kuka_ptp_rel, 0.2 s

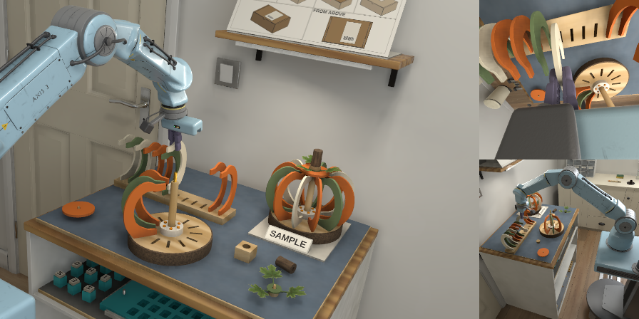R joints -1 51 2 66 -19 62 -15, 739 21 192, 18 0 -98, 3 -100 0, 5. Torso joints 592. Base. Camera -264 -664 610, 85 41 -34, 47 -87 12

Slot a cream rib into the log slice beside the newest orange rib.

PTP_REL {A1 4.21, A2 -6.69, A3 4.20, A4 11.54, A5 0.64, A6 -5.27, A7 -8.69}
GRIP(0.0)
